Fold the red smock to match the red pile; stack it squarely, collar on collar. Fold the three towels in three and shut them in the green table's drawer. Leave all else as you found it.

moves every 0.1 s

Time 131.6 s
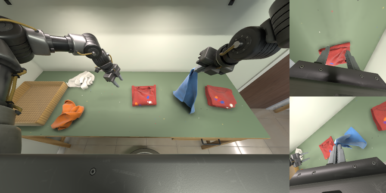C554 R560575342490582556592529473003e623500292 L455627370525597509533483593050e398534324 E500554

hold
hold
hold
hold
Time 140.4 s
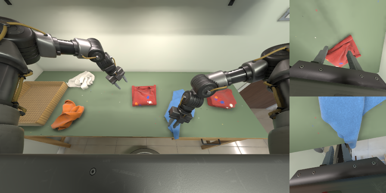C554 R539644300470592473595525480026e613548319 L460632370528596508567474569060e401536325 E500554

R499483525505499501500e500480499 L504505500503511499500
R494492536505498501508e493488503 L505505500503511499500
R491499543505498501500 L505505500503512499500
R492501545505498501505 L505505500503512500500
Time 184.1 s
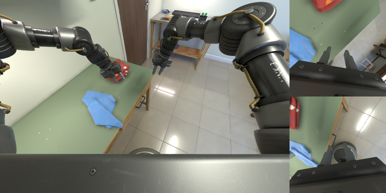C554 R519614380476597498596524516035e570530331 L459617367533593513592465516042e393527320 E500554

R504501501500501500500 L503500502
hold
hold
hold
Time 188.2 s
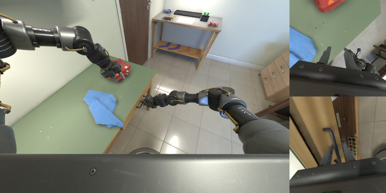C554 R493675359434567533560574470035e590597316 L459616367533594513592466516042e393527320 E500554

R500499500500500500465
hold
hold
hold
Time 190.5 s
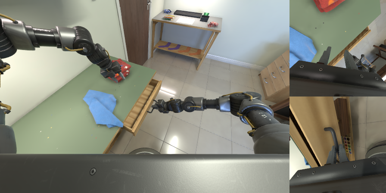C554 R516675348433567533560575471010e612594307 L459617367533594513592465516042e393527320 E500554

R523502489e518496489
R524502489e518496489
R524502489e518495489
R524502489e517495489
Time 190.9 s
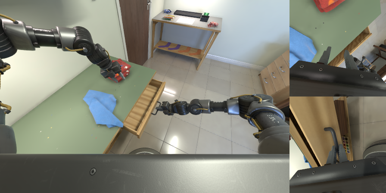C554 R524675344433567533560575471010e619593303 L459617367533594513592465516042e393527320 E500554

R522502490e516495489
R516502493e511497492
Re505498497
hold
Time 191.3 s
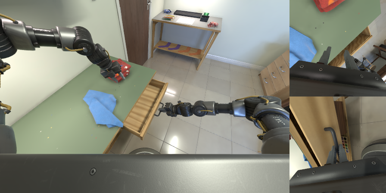C554 R529675342433567533560575471010e623592300 L459616367533594513592466516042e393527320 E500554

hold
R510502496
R517502492
R523502489
R524502489
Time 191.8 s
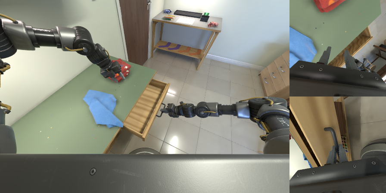C554 R533675339433567533560575471010e627590297 L459617367533594513592465516042e393527320 E500554

R524501489
R523501489
R523501489
R523501490
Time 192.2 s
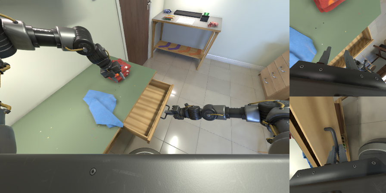C554 R541675335433567533560574471010e632589291 L459617367533594513592465516042e393527320 E500554

R524500489
R522500490
R515500493
hold
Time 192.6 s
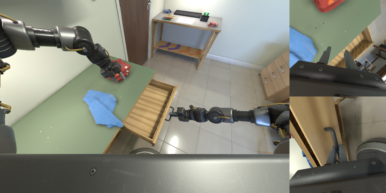C554 R548675332433567533560574471010e637586287 L459616367533594513592466516042e393527320 E500554

hold
R502500500
hold
R505500499e501496501
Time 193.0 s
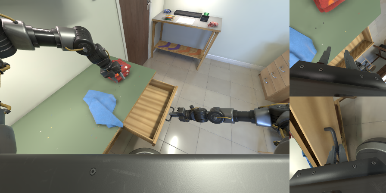C554 R549675332433567533560574471010e637586286 L459617367533594513592466516042e393527320 E500554

R510500496
R515500494
R517500493
R514500494
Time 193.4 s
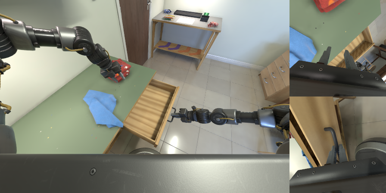C554 R553675330433567533560574471010e639585284 L459617367533594513592466516042e393527320 E500554

R509500497
hold
hold
R502500500
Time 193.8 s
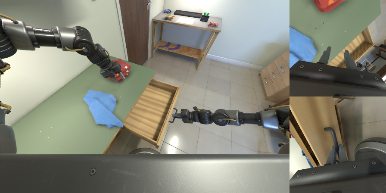C554 R554675329433567533560574471010e640584283 L459617367533594513592466516042e393527320 E500554

R503500500
R507500497
R513500495
R517500493
R516500493
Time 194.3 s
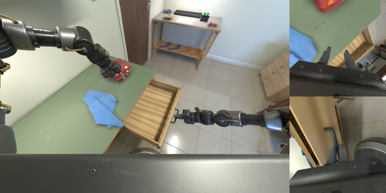C554 R558675327433567533560574471010e642583281 L459617367533594513592466516042e393527320 E500554

R511500495
R506500498
hold
hold
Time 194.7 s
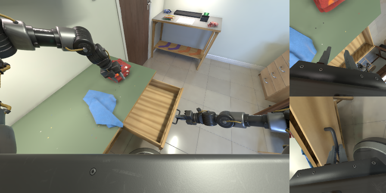C554 R560675326433567533560574471010e643583279 L459617367533594513592466516042e393527320 E500554

R507500498
R512500495
R516500493
R516500493
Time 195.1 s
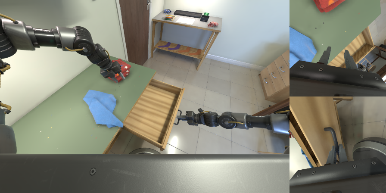C554 R563675325433567533560574471010e644582277 L459617367533594513592466516042e393527320 E500554

R511500496500501500500
R506500498
hold
hold
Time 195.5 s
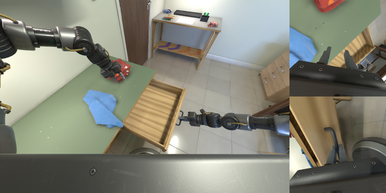C554 R565675324433567533560574471010e645581276 L459617367533594513592466516042e393527320 E500554

R507500498
R512500495
R515500494
R515500494
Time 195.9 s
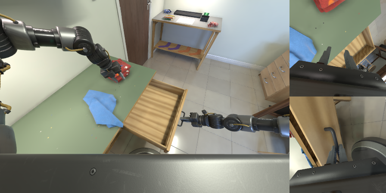C554 R568675322433567533560574471010e647580274 L459617367533594513592466516042e393527320 E500554

R510500496
hold
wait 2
R502500500500501500524
hold
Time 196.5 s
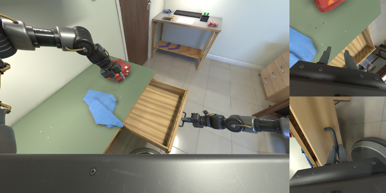C554 R570675321433567533560574471010e647579272 L459617367533594513592466516042e393527320 E500554

hold
R502500500
hold
hold
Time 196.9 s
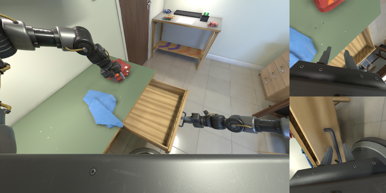C554 R570675321433567533560574470034e647579272 L459617367533594513593466516042e393527320 E500554

R504495498
R512488494
R517481492
R517476492
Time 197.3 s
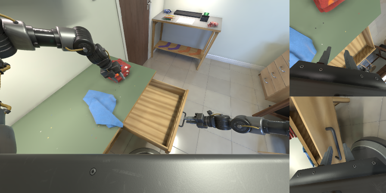C554 R575670319433567533560574470034e650576268 L459617367533594513593466516042e393527320 E500554

R512473496499499498500
R506471500498498496500
R500469506497497494500e505477500
R496468509497496493500
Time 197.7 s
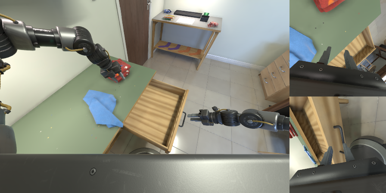C554 R577659320437571530565570470034e653567264 L459617367533594513593466516042e393527320 E500554

R494466511497496493500
R492465510496496493500
R491465511496497493500
R489466513497497493500
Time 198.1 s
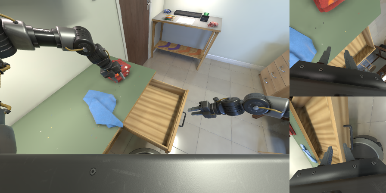C554 R574645324443578524572562470034e653561268 L459617367533594513593466516042e393527320 E500554

R486468516497495491506
R481470519498493489500
R477472522498491488500
R474474524499490487500
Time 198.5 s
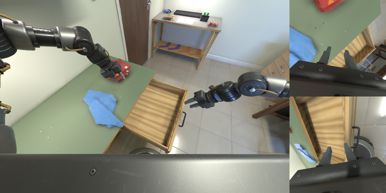C554 R567634331452586517583551476040e648555281 L459617367533594513593466516042e393527320 E500554

R472474525499490487500e465474556
R471474526499490487500e458471556
R472475525499490487500e455469551
R471474525499490487500
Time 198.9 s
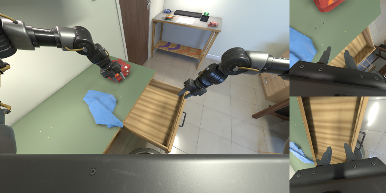C554 R556623341466593510593535488040e633545302 L459616367533594513593466516042e393527320 E500554

R472474525499490487500
R472473525499491487500
R478479520499493490500
R488489510
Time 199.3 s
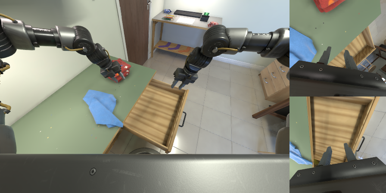C554 R547614350479598506598521497040e614533316 L459616367533594513592465516042e393527320 E500554

R497497503500499498500
hold
hold
B500500501
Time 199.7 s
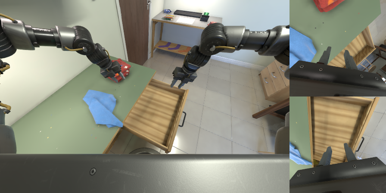C554 R546614350480598506598520498040e611532317 L459616367532594513593466516042e392527320 E500554

B500500510
B500500525
R498500500500499500500 B500500543
L497500499 B500500556
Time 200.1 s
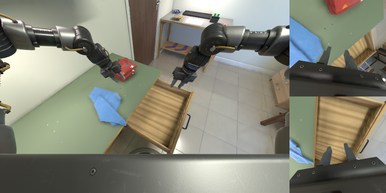C554 R546614350480598506598520498040e613532315 L459616367532594513593466516042e394527322 E500554

B500500566
R498499500 L497500499 B500500568
B500500563
B500500553
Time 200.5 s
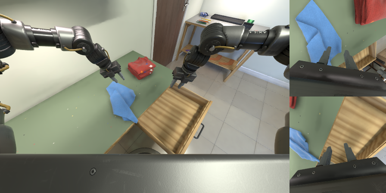C554 R546614350480598506598520499040e614532315 L459616366533594513592465516042e395527321 E500554

L502499500 B500500540
B500500523
R502500499 L502500501
R503500499 L503500500
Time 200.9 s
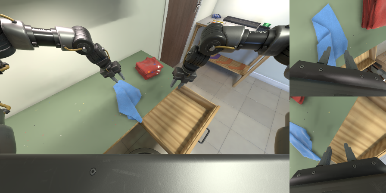C554 R546614350480598506598520499040e612532317 L459616367533594513592465516042e393527319 E500554

hold
hold
R499500500 L499500500
hold
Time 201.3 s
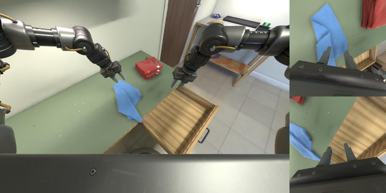C554 R546614350480598506598520499040e612532317 L459616367533594513592466516042e393527320 E500554

hold
hold
R494503502499507501496 L498502503499497501494
R487506504497513501500 L496505507499494502490
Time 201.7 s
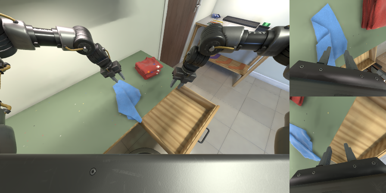C554 R545615351480598506598521493040e611533318 L459617367532594513592466518040e393527320 E500554

R482508505496517501500 L495508510498492502500
R482508505496518501507 L495508510498491502500
R483508505496518501500 L495508509498491502500
R483508505496518502500 L495507509499491502500
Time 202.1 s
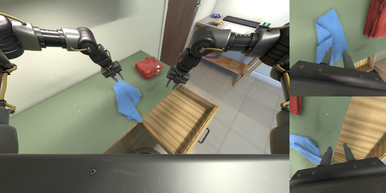C554 R538618353480598505593521469036e606536321 L457620371527595514590469530032e395528321 E500554

R483508505496518502500 L495507509499492502500
R483509505497518502500 L494507510498492502500
R482508505497518501500 L495507510498492502500
R482508505496518501500 L495507510498491502500
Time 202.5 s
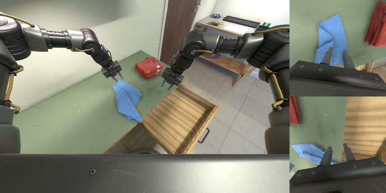C554 R531621354479598505582520447036e600540324 L455623375523596515587473540032e398530323 E500554

R482507506496518501500 L495507509499491503500
R483508505496518502500 L495507509498492503500
R483508505497518502500 L495508509498492502500
R483508505497518502500 L495508510498492502500
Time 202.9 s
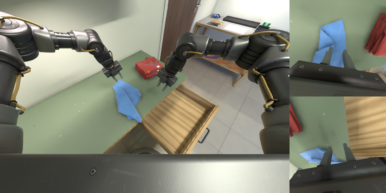C554 R525624357478597505566519427036e594543327 L453626379519597514583476551032e402533325 E500554

R483508505496517501500 L495507510499491502500
R483508505496517501500e483506505 L495506510499491502500
R483508505496518501500e483506505 L495507509499491502500
R483508505496518502500e485507504 L495508509498492503500
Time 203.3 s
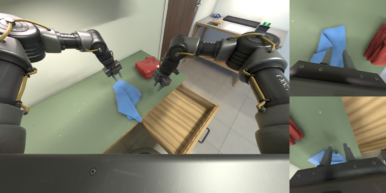C554 R518627359478597505547515413036e587546329 L451628382514598515577480561032e405535327 E500554

R483507505496518502500 L495507509498492503500
R483509504496518501500 L495508509498492502500
R483508505497518501500 L495507510499492502500
R482508505497518501500 L494507509498491502500
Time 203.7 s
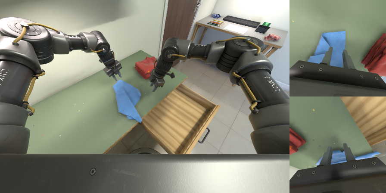C554 R511630361477597506524511404036e581549331 L449631386510599513570484569032e410537328 E500554

R482508505497518502500 L494507509498491502500
R483508505496517502500 L496507510498492502500
R484508505496517502500 L495508510499492503500
R483508505496517501500 L495508510499492503500
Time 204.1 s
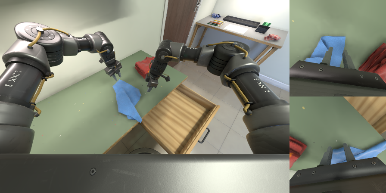C554 R505633363477597506500506400036e574553332 L447634390505599512562488577032e416541330 E500554

R483508505497518501500 L494507509498491502500
R483508504497517501500 L495506508498492502500
R489505503498511501500 L497504505
L500501503500498501500
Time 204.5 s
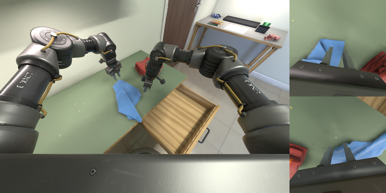C554 R499636364477597506481502402036e568557332 L445636393502599510556491583032e422544331 E500554

hold
hold
hold
R497501499499507499505 L500503500500500502500
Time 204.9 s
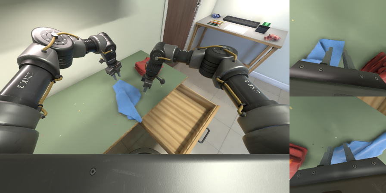C554 R499636364477597507481502402036e568557332 L445636393502599510555491583032e422544332 E500554

R493502498499514499510 L499505501500500504500
R490503497499518499500 L499506501500500505500
R490504497499518499500 L498506501500500505500
R490504497498518498500 L500506501500500505500
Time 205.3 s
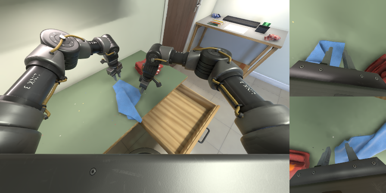C554 R496637363480598510459501409046e564559332 L445638393496599510556494583032e426546332 E500554

R491504497498518498500 L500506501500500505500
R491503497498518498500e484496499 L499506501500500505500
R491504497499518498500e484493499 L499507501500500505500e514513501
R490503497499518498500e481492499 L499507501500499505500
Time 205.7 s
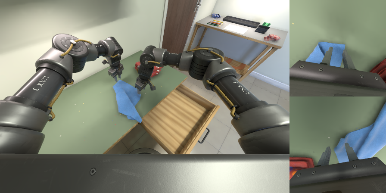C554 R492640362485598512438500422046e557559332 L445642394489599510556498583032e432550333 E500554

R491505497499516499500e484498499 L499508501500499504500
R494508499499511499500e489497498 L499508501500500503500
R498513499e492503499 L500510500
R499515500e495505499 L500511500
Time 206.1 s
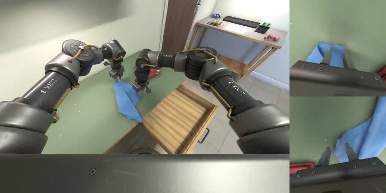C554 R490643362488599512428500430046e552558331 L444645394486599509555500583032e436554332 E500554

R500517500 L500512500
R500516500 L500513500e504514499
R500515499 L501512500e505513499
R500510499 Le504509499
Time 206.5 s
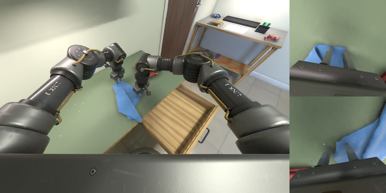C554 R490649362488599512428500430046e551562331 L444649394486599509555500583032e438558332 E500554

L500503500
hold
hold
R500503500500500500494 L500502500500500500495
R499503499500500500487 L501502501500500500490
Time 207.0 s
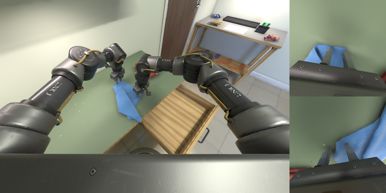C554 R490649362488598513428500430046e551562331 L444649394486598510556500583032e438559332 E500554

R498503498
R499502499500500499487 L501503502500500500495
R500502500 L502503503
R500503500500500500493 L502503503500500500496
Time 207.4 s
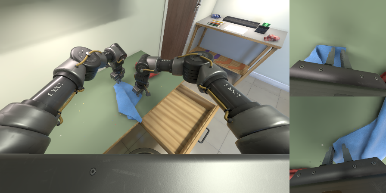C554 R489649361488598512428500430026e551563331 L445649395485598510555500583018e440560332 E500554

R500503499
R500502499500500500493 L501503502500500500495
R499503499500500499500 L502503503
R499503499500500499495 L502503503500500500496
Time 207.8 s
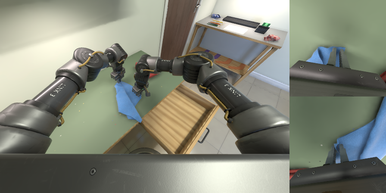C554 R489649361487598512428499430013e551563331 L445649396485598510555500583011e442561332 E500554

hold
R499503499500500500495
R499503498500500500495 L502503503
R501504499
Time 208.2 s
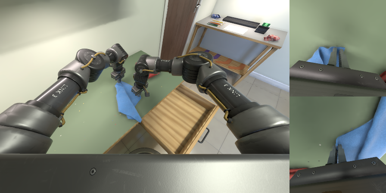C554 R488649360487598513428500430005e551563331 L445649396485598510555500583009e444562332 E500554

R501504499
hold
hold
hold
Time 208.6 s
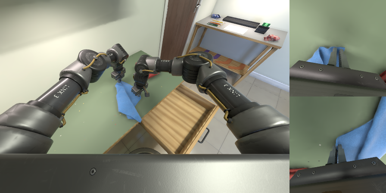C554 R488649360487598513428500430005e550563331 L446649396485598510555500583009e444562332 E500554

R501499499 L501498502
R501495499 L501493502
R501491499 L501489502
R501487500 L500487500
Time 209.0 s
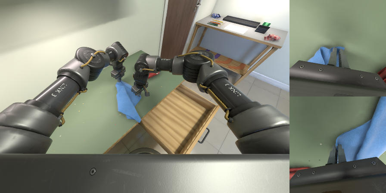C554 R488647359487598512428499430005e551561330 L446647396485598510555500583009e443560331 E500554

R500486500 L500487499
R500488499 L499488500
R500493499 L500492500
hold
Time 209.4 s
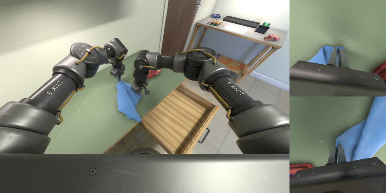C554 R488643359487598512428500430005e551559331 L446643396485598510556500583009e442556332 E500554

R500499501
hold
hold
hold
hold
